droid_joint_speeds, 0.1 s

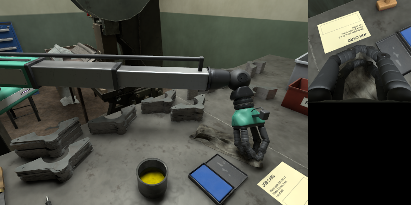R joints -1 286 286 -38 -78 166, 1157 -121 796, 22 -60 -77, -94 -34 -1, 0, tips 18 -3 147, 18 6 148, -18 5 147, -18 -4 146. Torso joints 655. Camera 899 -538 1220, -12 85 -52, 99 14 -1

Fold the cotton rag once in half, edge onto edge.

[-0.01, 0.001, 0.001, -0.04, -0.01, 0.01, 1.00, 0.000, -0.141, 0.083, 0.000, 0.200, 0.135, 0.000, 0.185, 0.125, 0.000, -0.184, 0.125, 0.000]
